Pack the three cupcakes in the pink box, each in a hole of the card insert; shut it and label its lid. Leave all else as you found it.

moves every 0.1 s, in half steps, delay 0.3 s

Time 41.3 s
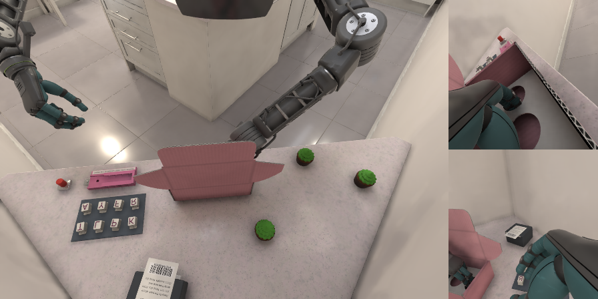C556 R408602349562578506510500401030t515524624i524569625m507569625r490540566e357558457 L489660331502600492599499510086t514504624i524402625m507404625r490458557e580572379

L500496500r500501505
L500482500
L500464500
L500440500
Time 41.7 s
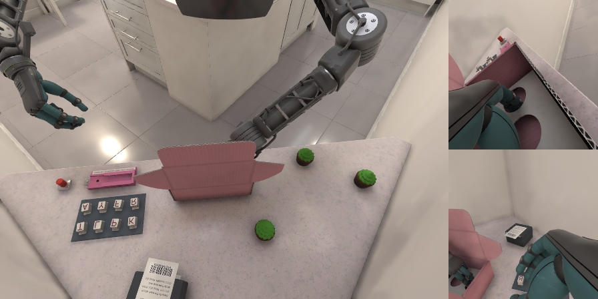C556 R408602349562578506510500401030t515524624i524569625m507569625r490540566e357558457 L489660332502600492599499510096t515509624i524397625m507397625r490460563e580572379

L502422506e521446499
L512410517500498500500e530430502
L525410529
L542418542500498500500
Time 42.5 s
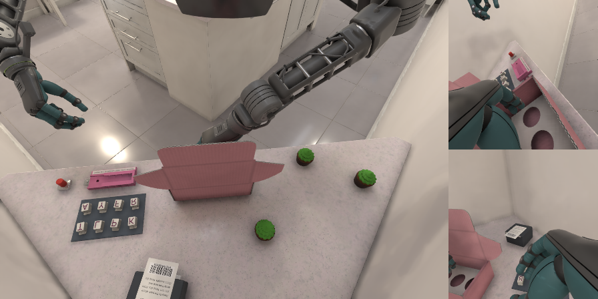C556 R408602348562578506510500401030t515524624i524569625m507569625r490540566e357558457 L496632339502600491599499512096t515509624i524397625m507397625r490460566e592553381

L579430513500498500500
L580434491500498500500
L579438470500498500500
L577448448497498499500
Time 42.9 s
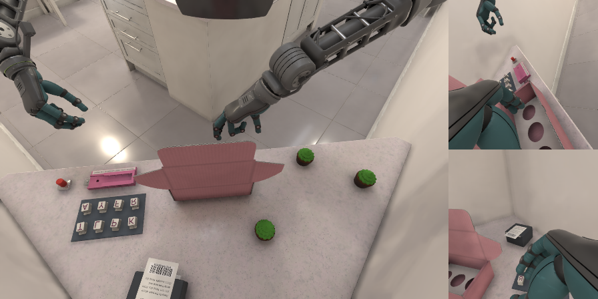C556 R408602348562578506510500401030t515524624i524569625m507569625r490540566e357558457 L512617347502599490599499513096t515509624i524397625m507397625r490460566e609544391

L571460431497498499500e514496514
L562476417
L552490407500496500500
L542510403497496499500
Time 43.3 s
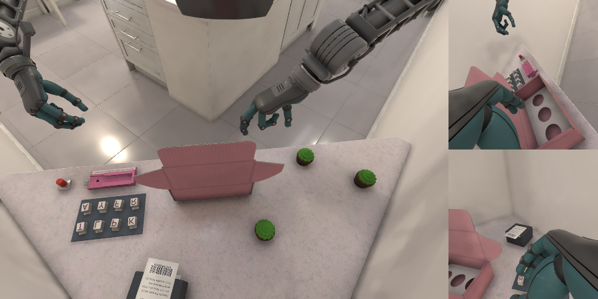C556 R408602349562578506510500401030t515524624i524569625m507569625r490540566e357558457 L528605339502599488599499515096t515509624i524397625m507397625r490460566e620543401

L533522401
L523536403497498499500e450524454
L516548406497496499500e444528454
L505560411496496499500e437536454
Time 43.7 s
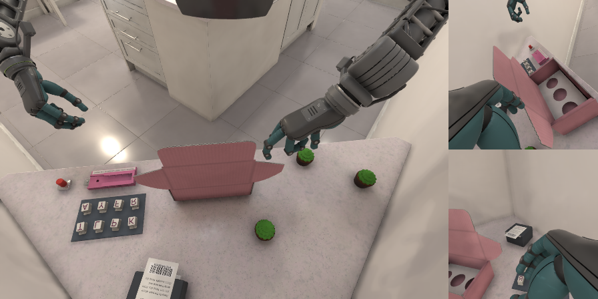C556 R408602349562578506510500401030t515524624i524569625m507569625r490540566e357558457 L539604319503599488599499517096t515509624i524397625m507397625r490460566e617545397

L497570418e428546453
L487580428496496499500e424552459
L479586440e420556466
L467590461496496499500e430556476
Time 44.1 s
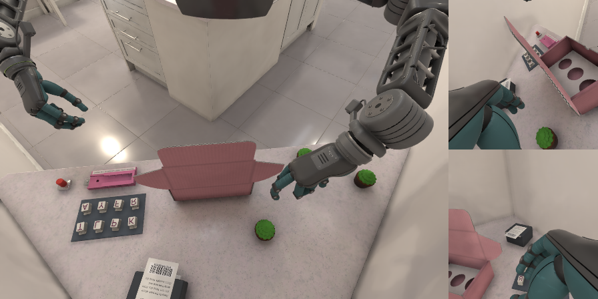C556 R408602349562578506510500401030t515524624i524569625m507569625r490540566e357558457 L542615300503599487598500519096t515509624i524397625m507397625r490460566e605552388

L459588480496494499500e447548487
L461568499495494498500
L470544511
L484520510
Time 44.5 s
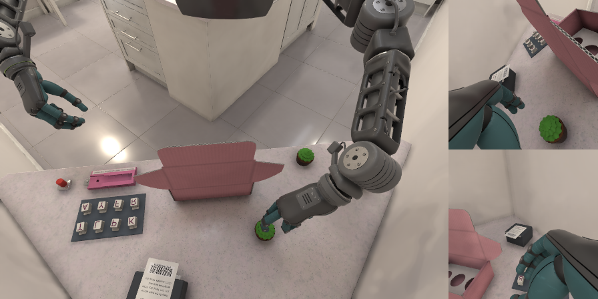C556 R408602348562578506511500401030t515524624i524569625m507569625r490540566e357558457 L536633289503599485598500521096t515509624i524397625m507397625r490460566e588564380

L495506504498500501500
hold
hold
L494508500t500492501i500506500m500506500
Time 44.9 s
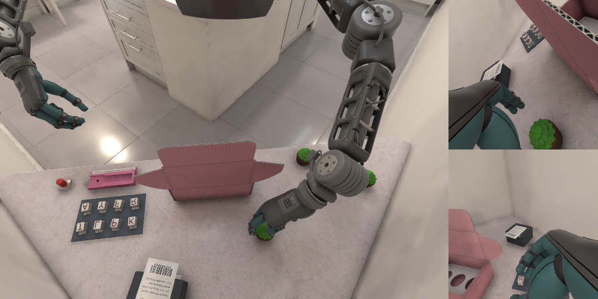C556 R408602349562578506511500401030t515524624i524569625m507569625r490540566e357558457 L531642290504599483597500523096t515509624i524397625m507397625r490460566e585568379

L487520498i500512500m500512500
L482532498t500493501i500511500m500512500
L482542498t500495500i500504500m500505500
L489544500500498500500t500496500i500502500m500502500
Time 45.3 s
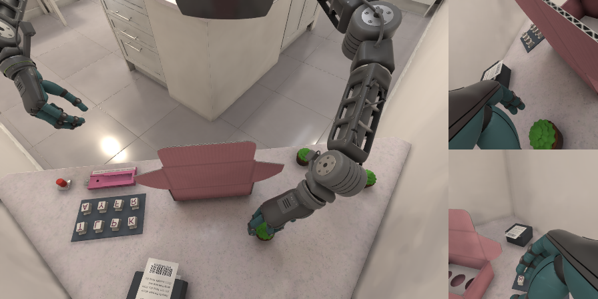C556 R408602348562578506510500401030t515524624i524569625m507569625r490540566e357558457 L530643290504598483597500523089t515505624i524401626m507400625r490460566e585569380

L494542500t500498500i500499500
L498534501t500497500i500503500m500504500
L500526500t499500500i500499500m499500500
L502514499t500495500i500502500m500502500
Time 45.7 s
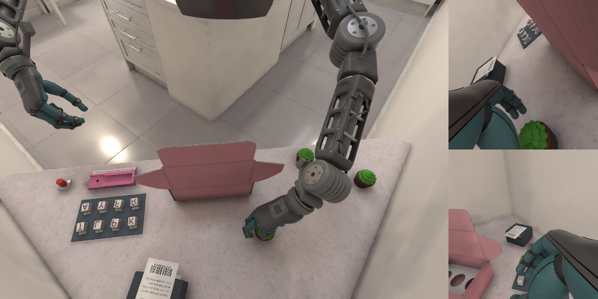C556 R408602349562578506510500401030t515524624i524569625m507569625r490540566e357558457 L527651289504599483597500524074t515498625i524409625m507409625r490460566e579574379

Lt500499500i500499500m500499500
hold
hold
Lt500495500i500505500m500506500
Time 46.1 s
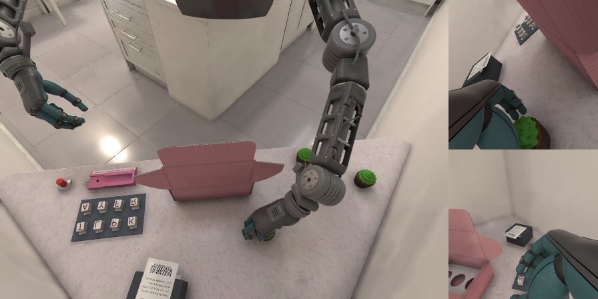C556 R408602349562578506510500401030t515524624i524569625m507569625r490540566e357558457 L527656289504599483597500524070t515496625i524410626m506411625r490460566e576578380

Lt500489500i500511500m500512500
Lt500489500i500511500m500512500
Lt500490500i500511500m500512500
Lt500503500i500512500m500500499
Lt500498500i500500499m500501499
